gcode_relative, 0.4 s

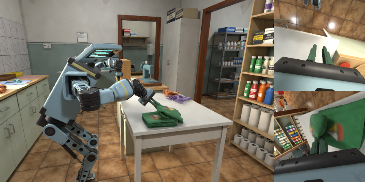R 571 -393 947, 76 2 -65, -65 0 -76, 4. L 386 219 975, 1 0 -100, 0 100 0, 20. Base. Camera 221 -1315 1291, 22 94 -25, 97 -22 1

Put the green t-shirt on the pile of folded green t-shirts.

T1 G91 G1 X-27.6 Y0.1 Z-24.3 A0.0 B-1.9 C0.0 S0.0
